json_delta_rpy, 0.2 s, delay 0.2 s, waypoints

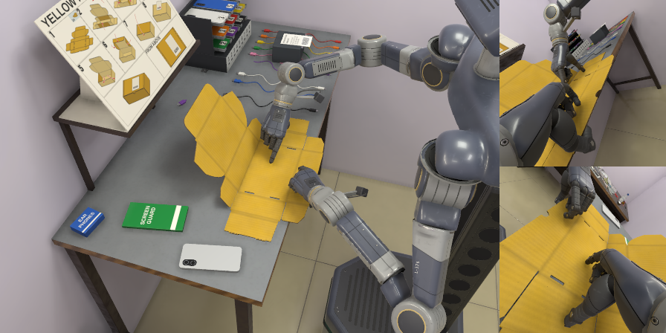R 508 -91 12, 11 1 -99, 1 100 1, 74, tips 13 -15 122, 14 106 123, 6 43 74, -10 40 67, -21 39 60. L 387 48 -2, 24 -32 -91, -55 73 -40, 27, tips 17 -18 107, 16 -75 108, 6 -43 74, -10 -40 66, -22 -39 59. Base. Camera 273 907 1005, 21 -65 -73, -96 -29 -2

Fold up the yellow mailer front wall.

{"right": {"position": {"x": -0.9, "y": -1.8, "z": -11.4}, "rotation": {"roll": -0.6, "pitch": -0.1, "yaw": 0.6}, "grip": 0.62, "thumb": {"thumb_x": 2.9, "thumb_y": 4.3, "thumb_z": 1.2}, "index": {"index_x": 1.9, "index_y": 0.0, "index_z": 0.0}, "middle": {"middle_x": 0.0, "middle_y": 0.0, "middle_z": -0.1}, "ring": {"ring_x": -0.1, "ring_y": 0.0, "ring_z": 0.3}, "little": {"little_x": 0.6, "little_y": -0.8, "little_z": 0.2}}, "left": {"position": {"x": 4.3, "y": -0.1, "z": 19.7}, "rotation": {"roll": -0.7, "pitch": -0.8, "yaw": 0.5}, "thumb": {"thumb_x": -1.0, "thumb_y": -1.0, "thumb_z": -1.0}, "index": {"index_x": 0.0, "index_y": -0.1, "index_z": 0.0}, "middle": {"middle_x": 0.0, "middle_y": 0.0, "middle_z": 0.1}, "ring": {"ring_x": -0.1, "ring_y": -0.4, "ring_z": -0.9}, "little": {"little_x": 0.2, "little_y": 0.3, "little_z": -0.8}}, "base": {"forward": 1.0, "left": 0.2, "turn_left": 0.0}}
